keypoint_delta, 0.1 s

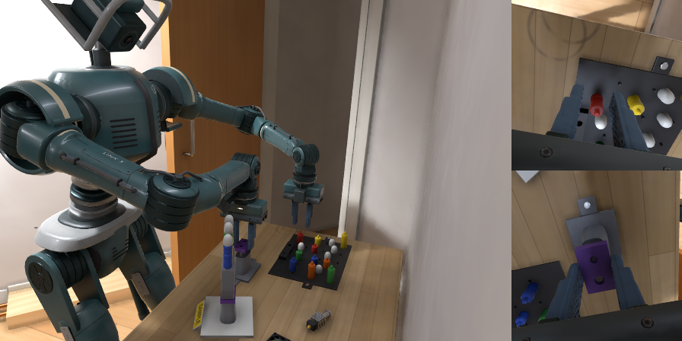R -19 510 920, 0 100 0, -93 0 36, 31. L 153 532 1100, 0 100 -1, 92 0 -40, 30. Base. Camera 596, 1 32 95, 100 -3 0

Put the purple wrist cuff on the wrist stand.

R500508500471500511529500489 B500500500
